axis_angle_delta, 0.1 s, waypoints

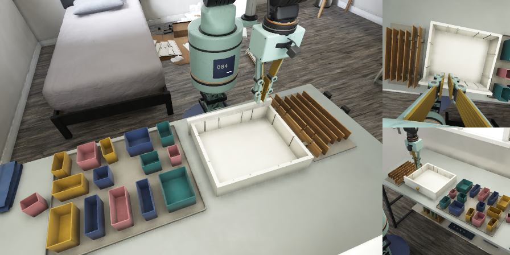R 561 -63 204, 0 -2 -100, 0 -100 2, 13. Camera 1055 -462 713, -64 18 -75, 32 95 -5

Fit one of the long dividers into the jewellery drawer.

position: 1.5 10.4 -4.7; rotation: 0.99 -0.14 -0.10 1.4
